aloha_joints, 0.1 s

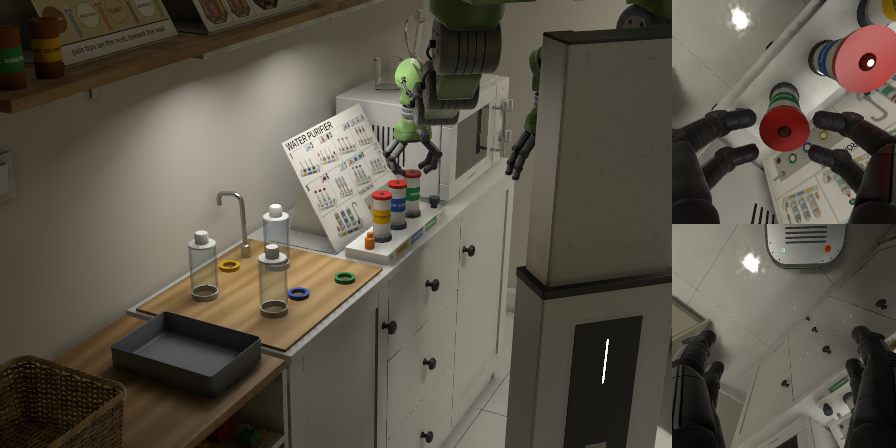R joints -13 -48 84 81 107 163 30, 366 -131 1031, 0 0 -100, 0 100 0, 126, tips 18 -74 147, 18 74 147, -18 74 147, -18 -74 147. L joints -11 50 1 43 142 115 63, 659 81 946, 0 0 -100, -1 100 0, 48, tips 18 32 130, 18 -32 131, -18 -31 130, -18 32 131. Torso joints 813. Base. Camera -1525 891 1749, 89 -25 -38, -27 -96 -1
[-0.197, 0.867, 0.020, 0.758, 2.475, 2.014, 1.107, 0.38, 0.018, 0.032, 0.130, 0.018, -0.032, 0.131, -0.018, -0.031, 0.130, -0.018, 0.032, 0.131, -0.232, -0.831, 1.469, 1.419, 1.859, 2.847, 0.521, 1.00, 0.018, -0.074, 0.147, 0.018, 0.074, 0.147, -0.018, 0.074, 0.147, -0.018, -0.074, 0.147, 0.813, 0.000, 0.000, 0.000]

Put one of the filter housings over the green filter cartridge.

[-0.197, 0.857, 0.038, 0.772, 2.456, 2.049, 1.087, 0.38, 0.018, 0.032, 0.130, 0.018, -0.032, 0.131, -0.018, -0.032, 0.130, -0.018, 0.032, 0.131, -0.232, -0.831, 1.469, 1.419, 1.859, 2.847, 0.521, 1.00, 0.018, -0.074, 0.147, 0.018, 0.074, 0.147, -0.018, 0.074, 0.147, -0.018, -0.074, 0.147, 0.813, 0.000, 0.000, 0.000]
